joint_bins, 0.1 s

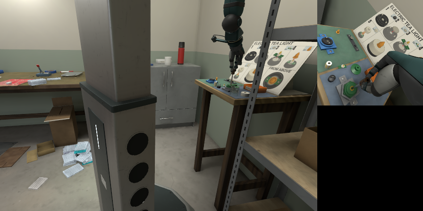R joints 1 74 103 -34 0, 567 2 918, 1 0 -100, 100 -2 1, 3, tips 15 34 124, 16 59 125, 7 44 66. Torso joints 936. Base. Camera -270 -431 1034, 58 73 -36, 79 -61 2

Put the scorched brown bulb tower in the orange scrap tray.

129 124 129 131 127 0 128 128 128 128 128 128 128 128 128 128 128 128 128
